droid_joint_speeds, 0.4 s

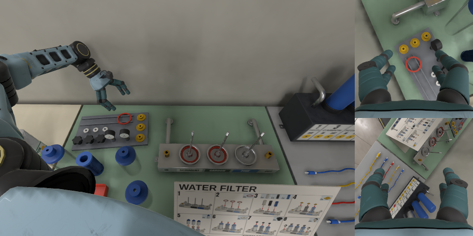R joints 35 106 -21 95 -47 96 115, 375 -434 1254, 12 47 -88, 34 81 48, 112, tips 19 -66 131, 19 66 131, -19 66 131, -19 -66 131. L joints 79 73 -103 62 130 -77 -22, 445 465 972, 0 -51 -86, -100 1 0, 83, tips 19 50 131, 19 -49 131, -19 -49 131, -19 49 131. Torso joints 812. Base. Head 25 54. Camera 119 31 1503, 53 25 -81, 42 -91 0

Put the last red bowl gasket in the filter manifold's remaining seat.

[0.01, 0.01, -0.01, 0.00, 0.00, 0.00, 0.00, 0.00, 0.000, 0.000, 0.000, 0.000, 0.000, 0.000, 0.000, 0.000, 0.000, 0.000, 0.000, 0.000, -0.41, -0.32, 0.08, -0.46, 0.20, 0.13, -0.30, 0.26, 0.000, 0.000, 0.000, 0.000, 0.000, 0.000, 0.000, 0.000, 0.000, 0.000, 0.000, 0.000, 0.000, 0.000, 0.000, 0.000, 0.00, 0.00]
